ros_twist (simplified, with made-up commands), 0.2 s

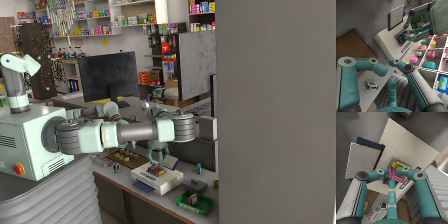R 420 -315 82, -2 1 -100, -94 35 2, 22, tips 0 -18 146, 17 9 146, -17 10 146. L 462 -147 130, -23 -67 -70, -23 -67 71, 10, tips 0 0 146, 16 -9 108, -17 -10 108. Base. Camera -584 -924 699, 84 45 -30, 45 -89 -7

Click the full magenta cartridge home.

right_twist: {linear: {x: 0.000, y: 0.000, z: 0.000}, angular: {x: 0.00, y: 0.00, z: 0.00}}
right_gripper: {position: 0.026}
right_thumb: {thumb_x: 0.000, thumb_y: 0.000, thumb_z: 0.000}
right_index: {index_x: 0.000, index_y: 0.000, index_z: 0.000}
right_middle: {middle_x: 0.006, middle_y: -0.004, middle_z: -0.003}
left_twist: {linear: {x: 0.000, y: 0.000, z: 0.000}, angular: {x: 0.00, y: 0.00, z: 0.00}}
left_gripper: {position: 0.010}
left_thumb: {thumb_x: 0.000, thumb_y: 0.000, thumb_z: 0.000}
left_index: {index_x: 0.000, index_y: 0.000, index_z: 0.000}
left_middle: {middle_x: 0.000, middle_y: 0.000, middle_z: 0.000}
cmd_vel: {linear: {x: 0.000, y: 0.000}, angular: {z: 0.00}}
